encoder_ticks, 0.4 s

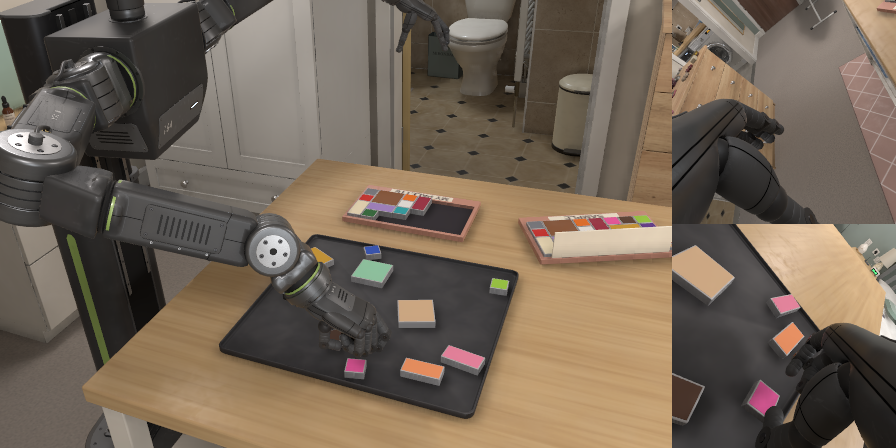R joints 103 74 -124 94 -105 34 -153, 542 -419 890, 0 -1 -100, 100 6 0, 20, tips 14 17 91, 14 62 92, 5 37 62, -8 34 55, -18 33 50. L joints 125 69 -113 105 77 -71 49, 539 359 1092, 0 0 -100, -98 -20 0, 81, tips 13 10 103, 18 -89 104, 3 -90 105, -11 -90 102, -24 -88 86. Torso joints 701. Base. Camera 704 -1089 1496, -22 83 -50, 97 23 -5
3224,2890,638,3122,855,2436,302,20,14,17,91,14,62,92,5,37,62,-8,34,55,-18,33,50,3466,2837,768,3243,2919,1236,2602,81,13,10,103,18,-89,104,3,-90,105,-11,-90,102,-24,-88,86,701,0,0,2048

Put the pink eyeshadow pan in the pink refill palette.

3182,2868,631,3097,833,2389,326,20,14,18,90,14,62,92,5,37,62,-8,34,55,-17,33,50,3466,2837,768,3243,2919,1236,2602,81,13,10,103,18,-89,104,3,-90,105,-11,-90,102,-24,-88,86,701,0,0,2048
